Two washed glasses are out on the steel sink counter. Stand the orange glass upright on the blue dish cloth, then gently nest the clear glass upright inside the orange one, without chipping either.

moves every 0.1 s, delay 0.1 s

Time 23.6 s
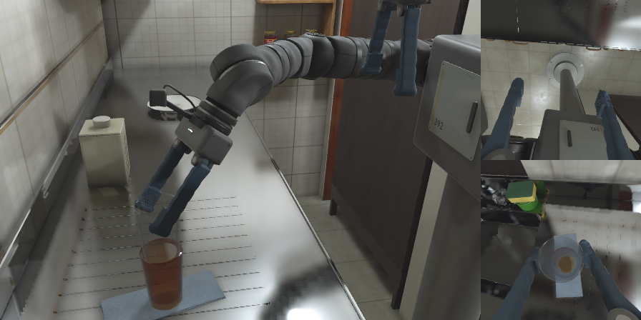C526 R469592387446578468452502588063e541548482 L564547422500600500491500600124e582507345

R500505500
R500505500
R500504500
R500504501
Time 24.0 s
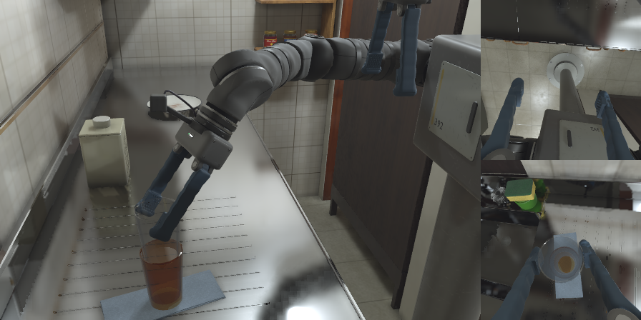C526 R469594387446578468452502588063e541549482 L564547422500600500491500600124e582507345

R500504500
R501504500
R501505500
R501504500
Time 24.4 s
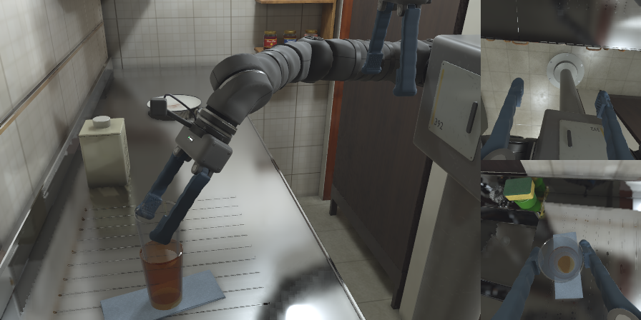C526 R469595387446578468452503588063e541549482 L564547422500600500491500600124e582507345

R500504500
R500505500
R500500500
hold
